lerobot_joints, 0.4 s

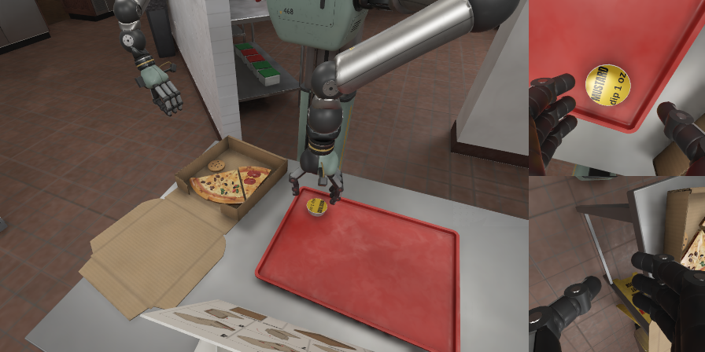R joints 103 70 -117 106 -59 20 38, 477 -313 1017, 1 43 -90, 1 90 43, 29, tips 0 -25 145, 23 23 146, 0 22 146, -23 22 147. L joints 103 44 -126 106 -61 1 -92, 495 263 953, 1 -1 -100, 48 -88 1, 80, tips 0 49 145, 23 -48 147, 0 -48 146, -23 -48 147. Torso joints 843. Base. Camera 1025 495 1526, -59 -45 -67, -58 81 -3
{"right_j1.pos": 103.2, "right_j2.pos": 70.1, "right_j3.pos": -117.0, "right_j4.pos": 106.0, "right_j5.pos": -59.1, "right_j6.pos": 20.4, "right_j7.pos": 38.4, "right_grip.pos": 23, "right_thumb_x.pos": 0.0, "right_thumb_y.pos": -24.5, "right_thumb_z.pos": 144.7, "right_index_x.pos": 23.0, "right_index_y.pos": 22.6, "right_index_z.pos": 146.3, "right_middle_x.pos": 0.0, "right_middle_y.pos": 22.3, "right_middle_z.pos": 146.1, "right_ring_x.pos": -23.0, "right_ring_y.pos": 22.3, "right_ring_z.pos": 146.9, "left_j1.pos": 102.6, "left_j2.pos": 44.3, "left_j3.pos": -125.9, "left_j4.pos": 106.5, "left_j5.pos": -61.0, "left_j6.pos": 1.0, "left_j7.pos": -91.6, "left_grip.pos": 63, "left_thumb_x.pos": 0.0, "left_thumb_y.pos": 49.3, "left_thumb_z.pos": 144.8, "left_index_x.pos": 23.0, "left_index_y.pos": -47.5, "left_index_z.pos": 146.9, "left_middle_x.pos": 0.0, "left_middle_y.pos": -48.1, "left_middle_z.pos": 146.4, "left_ring_x.pos": -23.0, "left_ring_y.pos": -47.8, "left_ring_z.pos": 146.7, "t1.pos": 843.0, "forward.pos": 0.0, "left.pos": 0.0, "turn_left.pos": 0.0}

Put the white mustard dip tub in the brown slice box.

{"right_j1.pos": 103.2, "right_j2.pos": 70.1, "right_j3.pos": -117.0, "right_j4.pos": 106.1, "right_j5.pos": -59.1, "right_j6.pos": 20.4, "right_j7.pos": 38.4, "right_grip.pos": 24, "right_thumb_x.pos": 0.0, "right_thumb_y.pos": -25.0, "right_thumb_z.pos": 144.9, "right_index_x.pos": 23.0, "right_index_y.pos": 22.8, "right_index_z.pos": 146.2, "right_middle_x.pos": 0.0, "right_middle_y.pos": 22.7, "right_middle_z.pos": 146.2, "right_ring_x.pos": -23.0, "right_ring_y.pos": 22.2, "right_ring_z.pos": 146.5, "left_j1.pos": 100.7, "left_j2.pos": 45.4, "left_j3.pos": -124.8, "left_j4.pos": 105.8, "left_j5.pos": -61.4, "left_j6.pos": -0.3, "left_j7.pos": -93.7, "left_grip.pos": 64, "left_thumb_x.pos": 0.0, "left_thumb_y.pos": 49.7, "left_thumb_z.pos": 144.8, "left_index_x.pos": 23.0, "left_index_y.pos": -47.9, "left_index_z.pos": 146.9, "left_middle_x.pos": 0.0, "left_middle_y.pos": -48.4, "left_middle_z.pos": 146.4, "left_ring_x.pos": -23.0, "left_ring_y.pos": -48.1, "left_ring_z.pos": 146.7, "t1.pos": 843.3, "forward.pos": 0.0, "left.pos": 0.0, "turn_left.pos": 0.0}
